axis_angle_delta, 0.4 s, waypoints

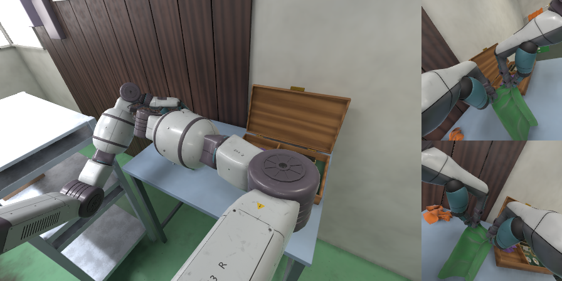R 816 168 1067, 39 6 -92, 90 -22 37, 0, tips 17 53 152, 31 64 155, 6 70 151. L 853 234 1069, 15 -37 -92, -66 66 -37, 0, tips 17 -55 151, 31 -60 154, 6 -72 152. Base. Camera 289 -304 1554, 65 45 -61, 52 -85 -8

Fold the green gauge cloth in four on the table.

right position: -0.9 -4.3 2.6; rotation: -0.06 -0.14 0.99 7.8; thumb: 0.9 3.3 -1.6; index: -0.3 -2.7 -1.3; middle: 0.0 -0.4 -0.1
left position: -1.9 -3.9 2.5; rotation: -0.14 -0.15 0.98 8.3; thumb: 0.8 -2.8 -1.3; index: -0.2 2.2 -1.2; middle: 0.0 0.7 -0.3
base: 0.0 0.0 0.0
